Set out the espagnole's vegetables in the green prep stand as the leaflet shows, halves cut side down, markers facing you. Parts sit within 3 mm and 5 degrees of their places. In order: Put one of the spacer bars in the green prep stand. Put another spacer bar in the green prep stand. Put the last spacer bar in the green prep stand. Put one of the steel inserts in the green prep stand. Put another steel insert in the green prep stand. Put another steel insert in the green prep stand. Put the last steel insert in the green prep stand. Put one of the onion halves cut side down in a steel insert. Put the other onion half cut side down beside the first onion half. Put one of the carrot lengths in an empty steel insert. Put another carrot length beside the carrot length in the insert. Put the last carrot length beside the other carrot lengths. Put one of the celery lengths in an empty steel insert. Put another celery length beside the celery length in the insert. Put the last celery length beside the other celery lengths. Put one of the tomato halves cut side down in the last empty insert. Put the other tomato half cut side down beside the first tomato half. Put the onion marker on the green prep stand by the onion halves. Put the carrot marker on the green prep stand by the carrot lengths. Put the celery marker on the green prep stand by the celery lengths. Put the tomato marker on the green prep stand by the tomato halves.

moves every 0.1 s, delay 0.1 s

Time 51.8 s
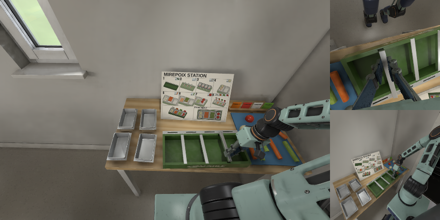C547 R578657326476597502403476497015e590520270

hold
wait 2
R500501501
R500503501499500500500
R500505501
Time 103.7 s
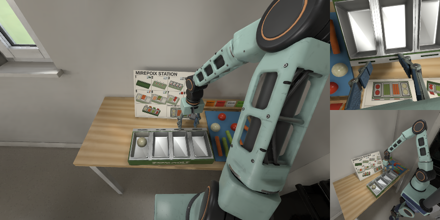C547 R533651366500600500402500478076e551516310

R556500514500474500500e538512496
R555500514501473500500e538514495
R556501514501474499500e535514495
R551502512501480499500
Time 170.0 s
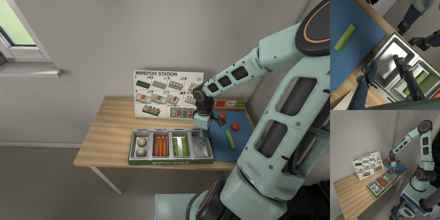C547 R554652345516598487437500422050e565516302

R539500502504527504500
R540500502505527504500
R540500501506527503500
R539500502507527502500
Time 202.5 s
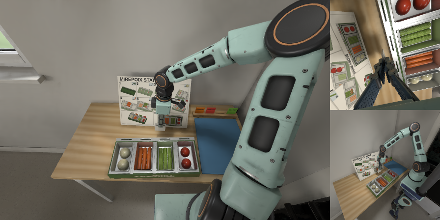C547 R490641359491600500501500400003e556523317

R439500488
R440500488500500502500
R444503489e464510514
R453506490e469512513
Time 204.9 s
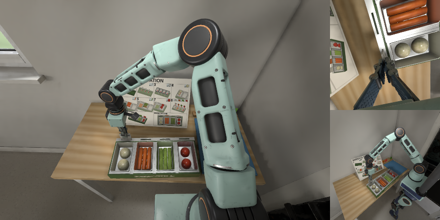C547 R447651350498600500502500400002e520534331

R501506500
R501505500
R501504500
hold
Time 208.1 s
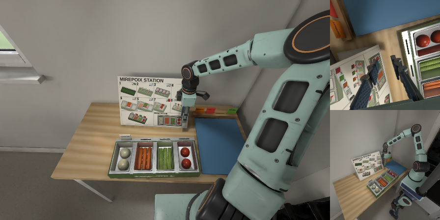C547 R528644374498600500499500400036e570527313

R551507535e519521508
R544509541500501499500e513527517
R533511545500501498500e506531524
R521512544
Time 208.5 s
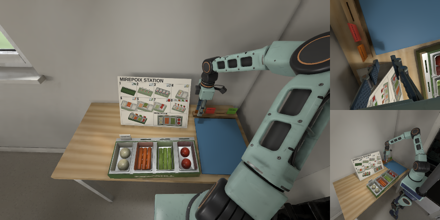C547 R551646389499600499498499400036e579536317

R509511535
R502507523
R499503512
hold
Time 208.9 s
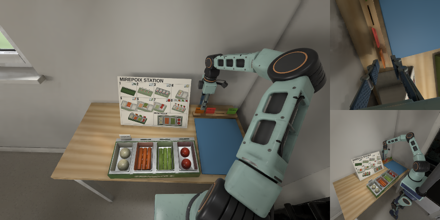C547 R557651404500600499497499400036e578548326

hold
hold
R499506500501500500483
R498514500
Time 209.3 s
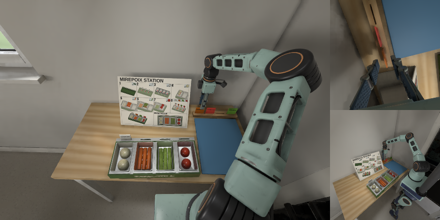C547 R557651405500600500497500400036e578548327

R498518500
R499518500
R500514500
R500510500
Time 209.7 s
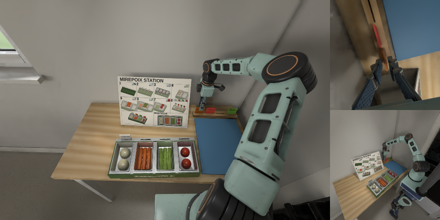C547 R556658405500600500497500400019e578551329

R500506500
hold
hold
R500499500500500500481
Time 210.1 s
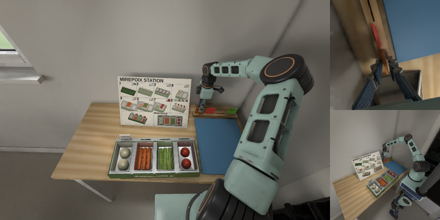C547 R556661405500600501497501400019e578552329

hold
hold
hold
hold
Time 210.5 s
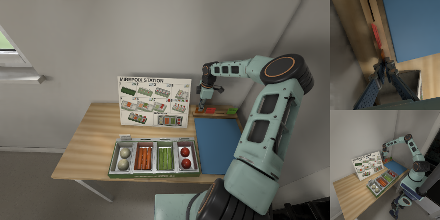C547 R556660405500600501497501400003e578552329

hold
hold
hold
R500493500
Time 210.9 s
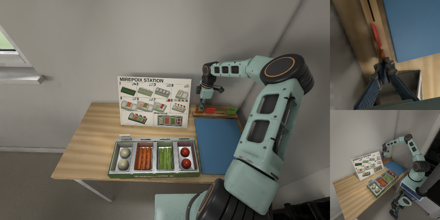C547 R556660405500600501497501400003e578552329

R500485499
R500479495
R500478488
R498477474499499501500e509478478
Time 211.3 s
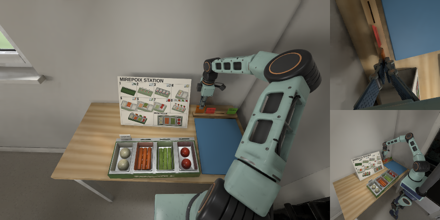C547 R556652403500600501497501400003e578546325

R493476460499499502500
R481479454
R468484455499499503500
R456489459499499503500
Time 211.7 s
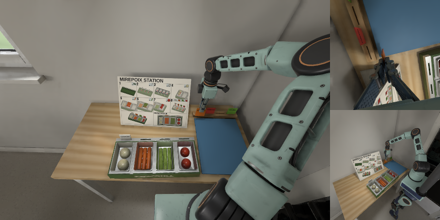C547 R550644387498600501498501400003e580535315

R451492465499500503500
R446496471499499503500e484487497
R444498475499499503500e484492502
R443499476499499503500e481493506
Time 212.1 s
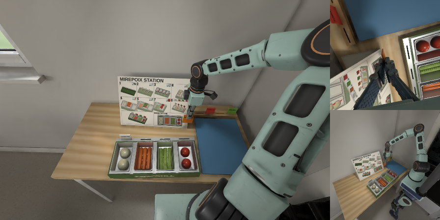C547 R529641372495600501500501400003e574525309

R442499477499499503500
R442500477499499503500
R442500477500499503500
R443500478500499503500
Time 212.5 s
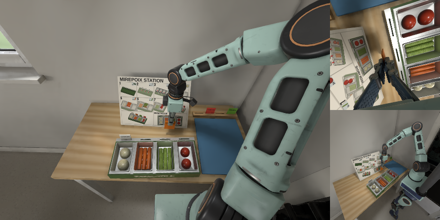C547 R503641361491600500501500400003e563522312

R445501478499499503500
R450503480e475502512
R457506483500500502500e477504511
R473510490
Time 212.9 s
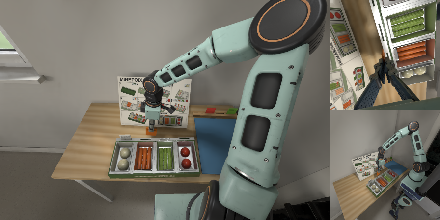C547 R478643351488599500502500400003e548521318

R488512495
R496508498
R500503500
hold
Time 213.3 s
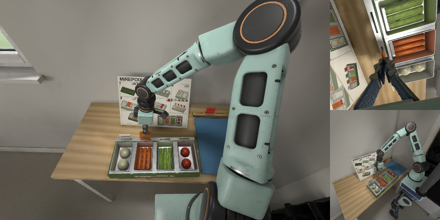C547 R474646350487599500502500400003e545523320

hold
R500500500
R500502501
R501504501
R501506501
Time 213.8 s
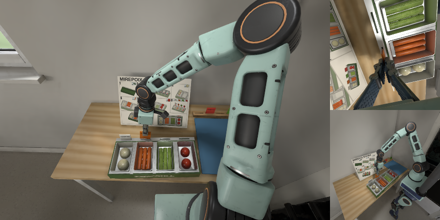C547 R474647350487599500502500400003e545523320

R501506501
R501504500
R502503500
R501502500500500498500
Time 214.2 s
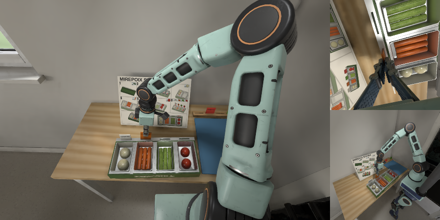C547 R475649351487599500502500400003e545524321

R498502500500500494500
R497503500500500492500
R497504499500500492500
R498504500500500494500
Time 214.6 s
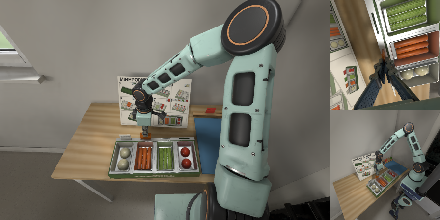C547 R474650351494600500502500400003e540524323

R500505500
R501505500501500499500
R501505500
R501506500500500499500
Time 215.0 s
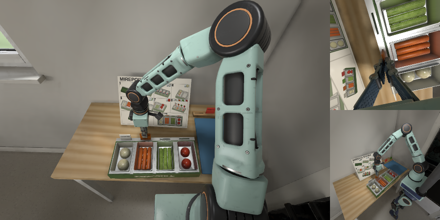C547 R473652351499600500502500400003e535525324

hold
hold
R500500500
hold
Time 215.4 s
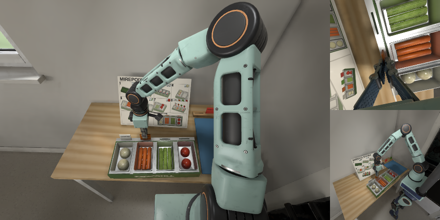C547 R473653351500600500502500400003e534526325

hold
hold
R500500500500500500518
hold
hold
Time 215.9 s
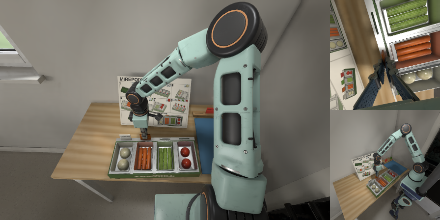C547 R473653351500600500502500400011e534526325

hold
hold
R500493500
R501484500
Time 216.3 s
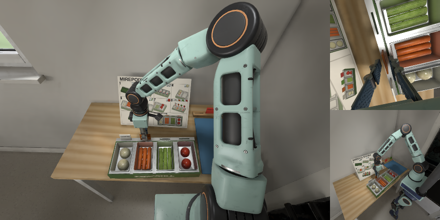C547 R473652350500600500502500400024e534525324

R506481502
R511482504500500500512
R524487510
R537494515
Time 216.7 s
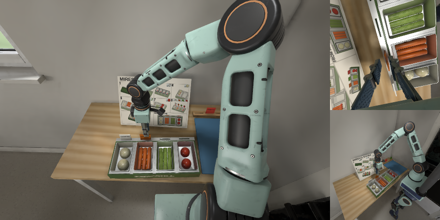C547 R479644353500600500502500400030e540521319

R548499519
R552502520500501500500
R554503521e532503494
R554503521e532506495
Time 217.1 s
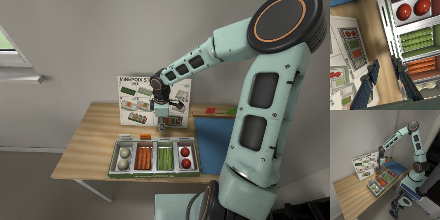C547 R498644360500600500501500400036e550520316

R554504521
R554503521500501499500
R554503521
R555503521500501500500
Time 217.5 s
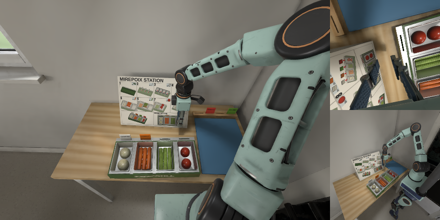C547 R522646370500600500500500400036e563523314

R554503521
R554503521501501499500e525514497
R555503522
R555503522
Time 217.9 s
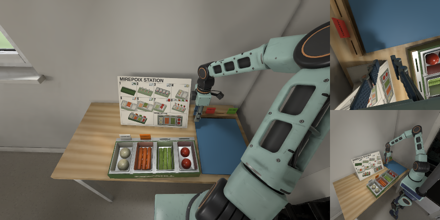C547 R547647379500600500499500400036e575528312

R554503522500501500500
R555504521
R555504521501501499500
R554503521
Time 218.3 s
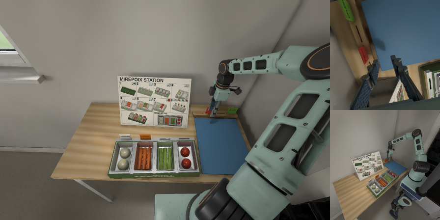C547 R571648389499600499498499400036e584537313

R554503521e516525506
R554503522500501499500e515529508
R551503520
R545503518
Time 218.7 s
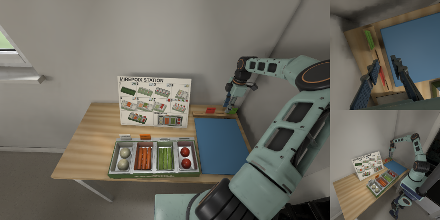C547 R595649398499600499497499400036e591548316

R535502514
R523502510
R512501506
hold
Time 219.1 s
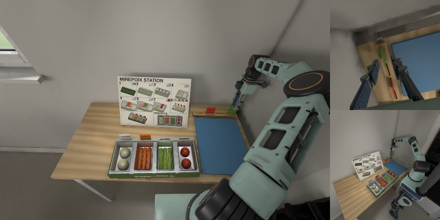C547 R609650403499600499497499400036e593558320

hold
hold
hold
R499507501501499500483
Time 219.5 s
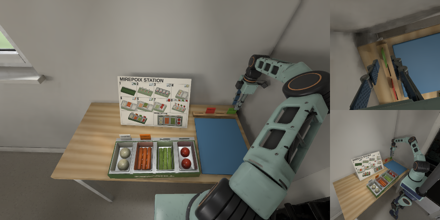C547 R609650403500600500497500400036e593558321

R499514502
R499518501
R499518501
R500515500
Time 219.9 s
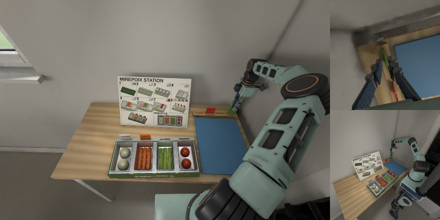C547 R609656404500600500498500400019e593561321

R501511500
R500505500
hold
hold
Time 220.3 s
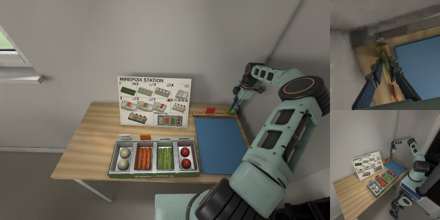C547 R609660404500600501498501400019e593563322

R500500500500500500481
hold
hold
hold
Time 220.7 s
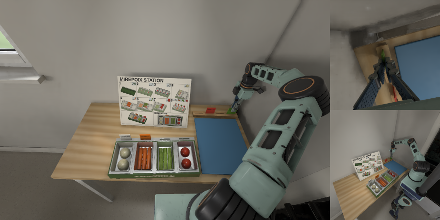C547 R609660404500600501498501400003e593563322

hold
hold
hold
hold
R500492500
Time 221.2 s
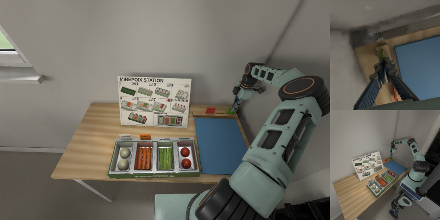C547 R609660404500600501498501400003e593563322

R499485499
R494482496
R486483493
R472486486e500477487
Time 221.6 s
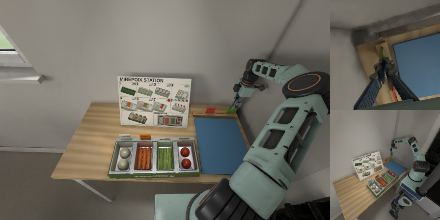C547 R606653402500600501498501400002e593557320

R459489480499499501500e498472484
R451492475499499502500e495470484
R447494474499500503500
R445494474499500503500
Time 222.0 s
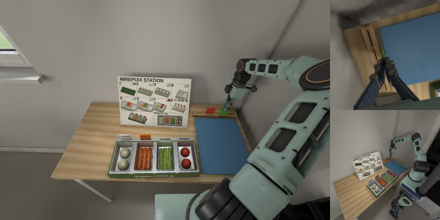C547 R588650394499600501499501400002e592547314

R445494473499499504500
R446494473
R446494473500499503500e488480491
R444494473499499503500
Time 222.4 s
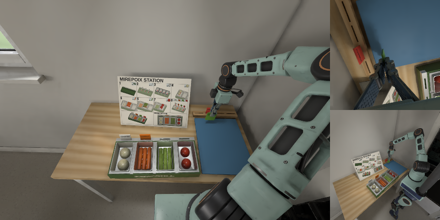C547 R561647380495600501500501400002e584532308

R446494474499499504500
R446494474
R445494474499500503500
R445494474499499503500
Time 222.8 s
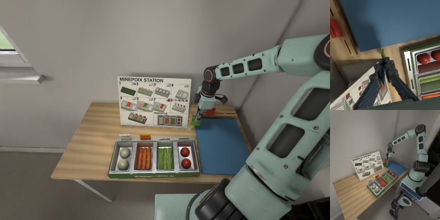C547 R540645370492600500501500400002e578526306

R446495474500499503500e482488498
R447495474500499503500
R447495474499499503500
R452498477
